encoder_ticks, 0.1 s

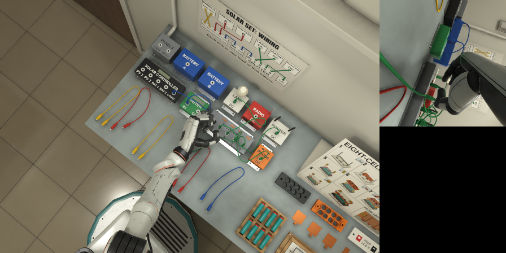R joints -25 20 131 38 -56 -73, 683 161 74, 81 -48 -34, 52 85 3, 10, tips 24 44 155, 25 89 157, 8 62 105, -14 57 94, -30 55 84. Torso joints 431. Base. Camera 441 90 1404, 12 11 -99, 72 -70 1
1760,2270,3543,2485,1408,1219,10,24,44,155,25,89,157,8,62,105,-14,57,94,-30,55,84,431,0,0,2048

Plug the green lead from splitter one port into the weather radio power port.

1761,2220,3549,2479,1465,1202,10,24,44,155,25,89,157,8,62,106,-14,57,94,-30,55,83,431,0,0,2048
